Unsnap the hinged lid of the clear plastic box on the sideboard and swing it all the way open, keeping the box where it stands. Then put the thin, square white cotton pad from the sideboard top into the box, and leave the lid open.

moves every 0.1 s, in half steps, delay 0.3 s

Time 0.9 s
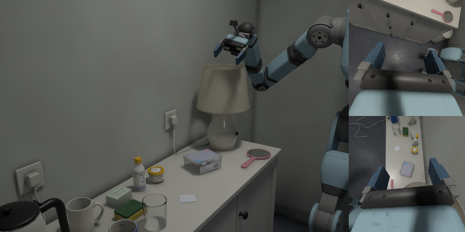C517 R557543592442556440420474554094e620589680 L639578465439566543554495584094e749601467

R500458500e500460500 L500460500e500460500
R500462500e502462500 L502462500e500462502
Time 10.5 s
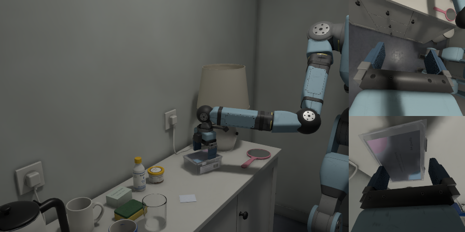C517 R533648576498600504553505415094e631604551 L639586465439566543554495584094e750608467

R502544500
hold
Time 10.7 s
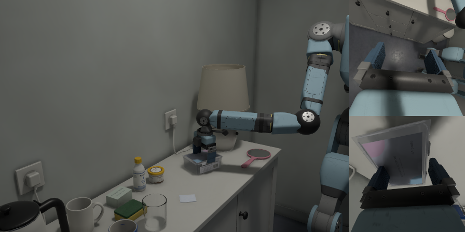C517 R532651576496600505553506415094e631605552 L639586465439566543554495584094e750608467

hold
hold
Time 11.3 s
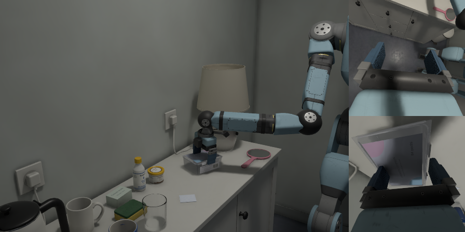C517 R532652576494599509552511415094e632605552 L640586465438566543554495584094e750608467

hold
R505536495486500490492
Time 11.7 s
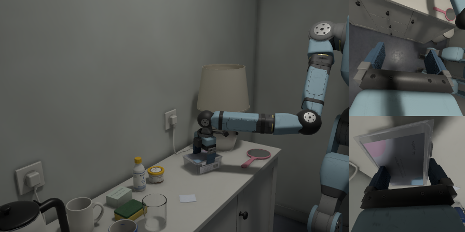C517 R532652577494599509552510415088e632605553 L640586465438566543554495584094e750608467

R508534490
R508532488481500487500
R510530488479500485500
R512528486477500484500
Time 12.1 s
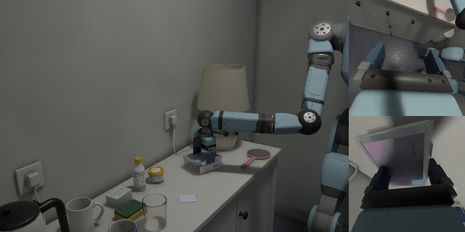C517 R532652577494600508552510415088e632605552 L639586465439566543554495584094e750608467

R512528486475500482500
R510526486475500482500
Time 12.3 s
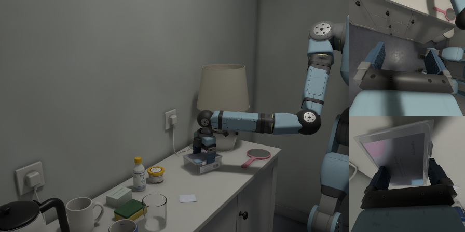C517 R532651577495600507552508415088e632605552 L639586465439566543554495584094e750608467

R510524488477500484500e479486496
R508520488477500484500
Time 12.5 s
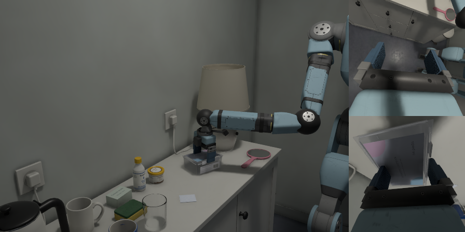C517 R532650576498600502553503415088e630604552 L639586465439566543554495584094e750608467

R508508488
R506498491488500492500
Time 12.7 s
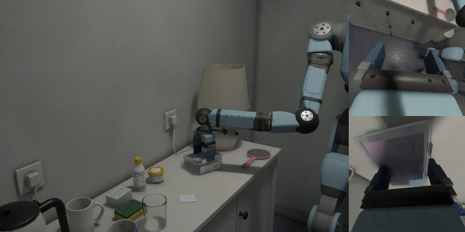C517 R533650576500600500553500415088e629604552 L639586465439566543554495584094e750608467

R506502491504500501492
R506504491518500511500
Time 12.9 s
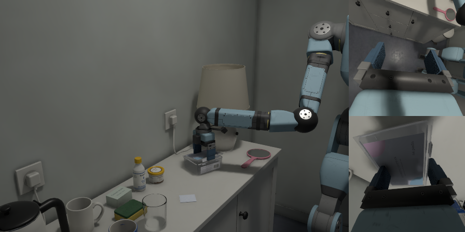C517 R533649576502600496553495415087e628602551 L639586465439566543554495584094e750608467

R505502493525500518500
R503502495530500519500
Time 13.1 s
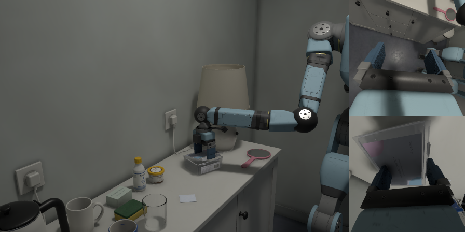C517 R533648575503600496553495415081e628602551 L639587465439566543554495584094e750608467

R503504495532500519500
R502502498532500521500
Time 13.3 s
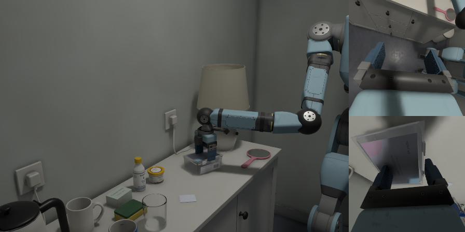C517 R534649574497600505553506415076e632603550 L639586465439566543554495584094e750608467

R502498498532500521500
R500492498532500521500
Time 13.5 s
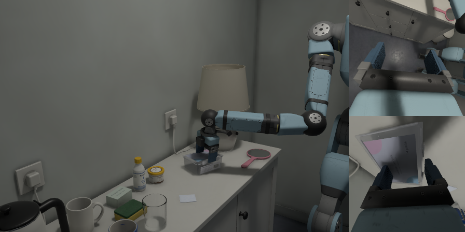C517 R534649574490598517552520417076e637605550 L639586465439566543554495584094e750608467

R500490500532500521500
R500488500532500521500
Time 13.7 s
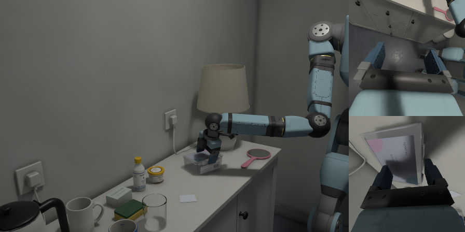C517 R534649574482594529550534420076e641607551 L639586465439566543554495584094e750608467

R500484500532500519500e526512508
R500476500529500517500e520512509
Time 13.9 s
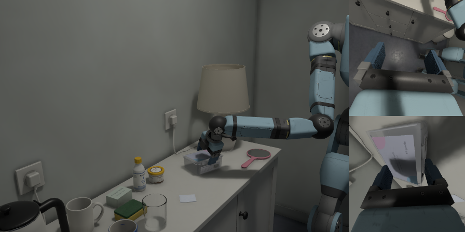C517 R534648573475588540546547425076e645609552 L639586465439566543554495584094e750608467

R500468500523500514500e512518522
R498464502519500513500e506522532
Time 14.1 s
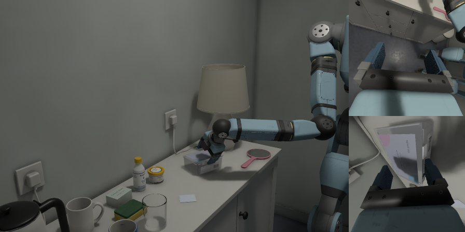C517 R534646573469580551542560432076e648611553 L639586465439566543554495584094e750608467

R497462507514500510500e500514522
R495460509509500505500
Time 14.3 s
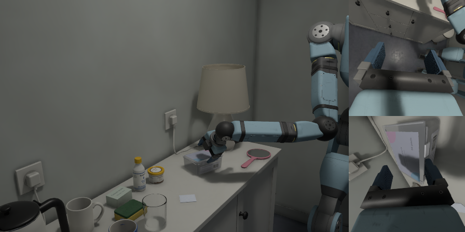C517 R534643573464572559538569439076e650612554 L639587465439566543554495584094e750608467

R492456512
R489456516
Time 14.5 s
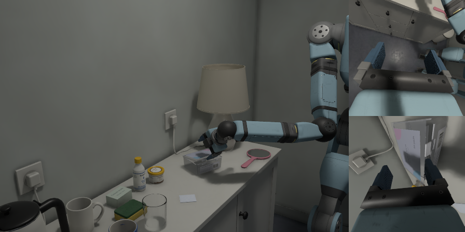C517 R534639574461567563535575443076e651615557 L639586465439566543554495584094e750608467

R486460523
R483464527
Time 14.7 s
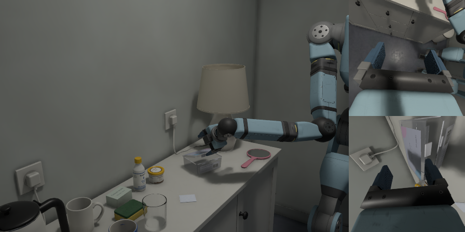C517 R534634575460564565534576445076e651615558 L639586465439566543554495584094e750608467

R480464534
R474464539
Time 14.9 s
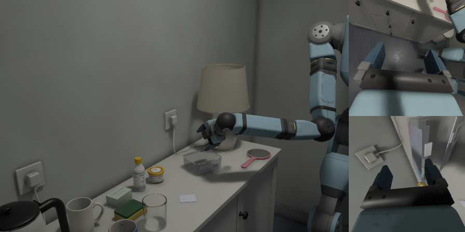C517 R532629577460564565534576445076e650615558 L639586465439566543554495584094e750608467

R470466546
R468474550
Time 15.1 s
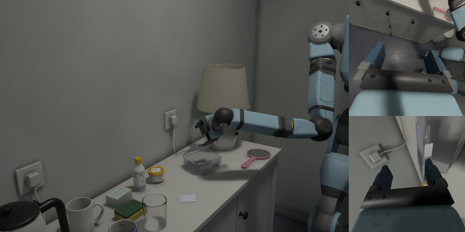C517 R530624581460565565534576445076e646614558 L639586465439566543554495584094e750608467

R467482555
R465490557
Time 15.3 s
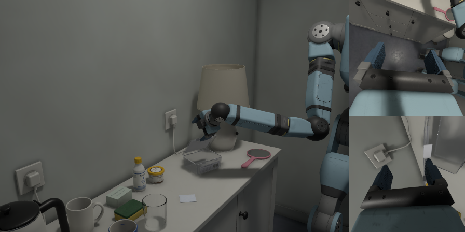C517 R527621585460565565534576445076e644614559 L639586465439566543554495584094e750608467

R465500557
R468506550
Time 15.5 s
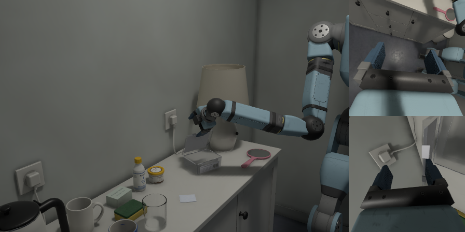C517 R524619591460565565534576445076e640614560 L639586465439566543554495584094e750608467

R481506532
hold
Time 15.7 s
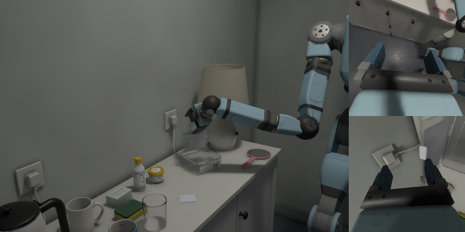C517 R520618597460565565534576445076e636614563 L639586465439566543554495584094e750608467

R500498500
hold
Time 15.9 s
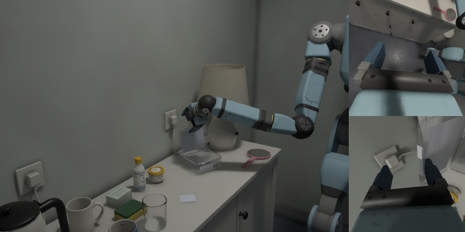C517 R517619602460565565534576445076e632614566 L639586465439566543554495584094e750608467

hold
hold
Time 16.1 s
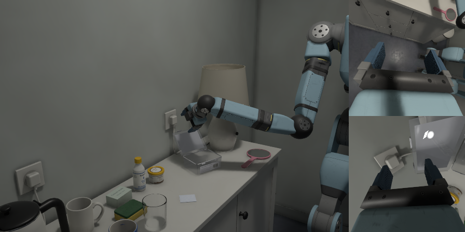C517 R516619603460565565534576445076e631615567 L639586465439566543554495584094e750608467

hold
R507498472505490495500
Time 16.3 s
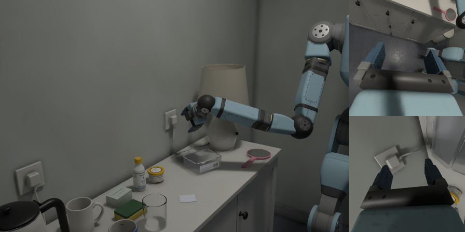C517 R516619603460565565534576445076e631615567 L639587465439566543554495584094e750608467

R513496445510478490500
R509498435514472487500
